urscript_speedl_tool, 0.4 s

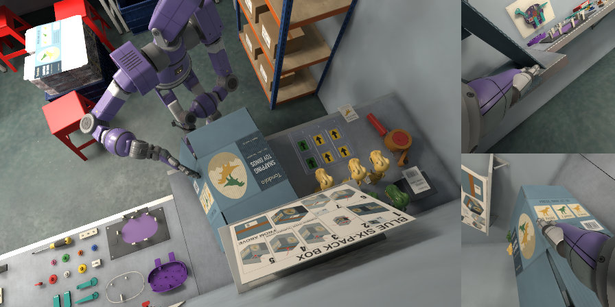R -235 1006 365, 93 -6 37, 33 60 -73, 30, tips 56 104 75, 27 143 97, 3 154 101, -18 146 96. L -323 1325 476, -7 98 -20, -11 19 98, 30, tips 56 -104 75, 27 -144 97, 8 -153 102, -14 -144 98. Base. Camera 2097, -7 94 34, 100 8 0

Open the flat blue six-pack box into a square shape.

speedl(in_tool([-0.099, 0.043, 0.156, 0.01, -0.09, -0.16]), a=5) # right
rq_move(177) # right
set_thumb([0.000, 0.000, 0.000]) # right
set_index([0.000, 0.000, 0.000]) # right
set_middle([0.000, 0.001, -0.003]) # right
set_ring([0.002, -0.003, 0.000]) # right
speedl(in_tool([0.000, 0.001, 0.000, 0.00, 0.00, 0.00]), a=5) # left
rq_move(216) # left
set_thumb([0.000, 0.000, 0.000]) # left
set_index([0.000, 0.000, 0.000]) # left
set_middle([-0.005, 0.002, -0.001]) # left
set_ring([-0.006, -0.001, 0.001]) # left
set_base([0.000, 0.000, 0.000])
